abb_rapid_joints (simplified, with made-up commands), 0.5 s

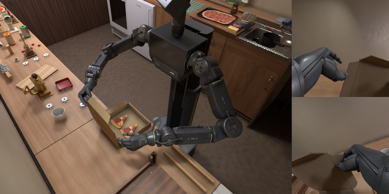R joints 34 50 -39 112 49 -32 89, 568 -115 198, 22 90 -38, 97 -24 -3, 0, tips 13 39 103, 14 48 104, 5 38 53, -9 36 47, -18 35 43. L joints 23 55 -34 111 31 -6 86, 565 163 210, 37 -88 -31, -88 -24 -40, 20, tips 13 -16 105, 13 -62 106, 6 -37 62, -8 -34 55, -18 -33 50. Torso joints 759. Base. Camera 803 592 970, -46 -51 -73, -74 67 -1
T_ROB_R: MoveAbsJ [33.7,49.8,-39.2,112.3,49.1,-32.3,88.6], v10, fine, tool0;
T_ROB_R: g_MoveTo 0.0;
T_ROB_R: Set_thumb [13.1,39.4,102.6];
T_ROB_R: Set_index [13.9,48.3,104.0];
T_ROB_R: Set_middle [5.1,37.6,52.8];
T_ROB_R: Set_ring [-8.7,36.0,46.9];
T_ROB_R: Set_little [-18.4,34.7,42.5];
T_ROB_L: MoveAbsJ [22.9,55.1,-34.2,110.8,31.2,-5.9,86.1], v10, fine, tool0;
T_ROB_L: g_MoveTo 20.5;
T_ROB_L: Set_thumb [12.7,-16.5,104.6];
T_ROB_L: Set_index [12.8,-62.2,105.8];
T_ROB_L: Set_middle [5.7,-37.0,61.9];
T_ROB_L: Set_ring [-8.0,-34.0,55.2];
T_ROB_L: Set_little [-18.2,-33.0,49.6];
Set_torso [758.8];
Set_base [0.0,0.0,0.0];

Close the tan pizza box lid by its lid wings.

T_ROB_R: MoveAbsJ [33.5,49.7,-39.2,112.3,48.9,-32.1,88.6], v10, fine, tool0;
T_ROB_R: Set_thumb [16.0,65.3,87.1];
T_ROB_R: Set_index [19.9,19.0,85.2];
T_ROB_R: Set_ring [-9.0,35.4,46.6];
T_ROB_R: Set_little [-18.0,34.7,42.4];
T_ROB_L: MoveAbsJ [49.5,59.8,-59.2,108.5,56.8,-21.6,92.2], v300, fine, tool0;
T_ROB_L: g_MoveTo 17.2;
T_ROB_L: Set_thumb [12.7,-18.5,104.6];
T_ROB_L: Set_index [12.8,-59.0,105.8];
T_ROB_L: Set_middle [5.7,-37.2,62.0];
T_ROB_L: Set_ring [-8.0,-34.2,54.5];
T_ROB_L: Set_little [-18.1,-33.2,49.4];
